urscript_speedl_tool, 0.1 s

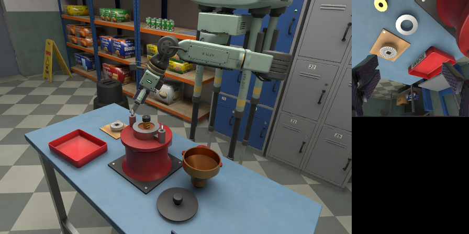R -132 355 747, -47 88 -2, -4 -5 -100, 101. Camera 512, 2 47 88, 100 -5 0

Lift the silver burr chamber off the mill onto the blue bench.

speedl(in_tool([-0.029, 0.086, -0.178, 0.09, 0.43, 0.57]), a=5)
rq_move(41)
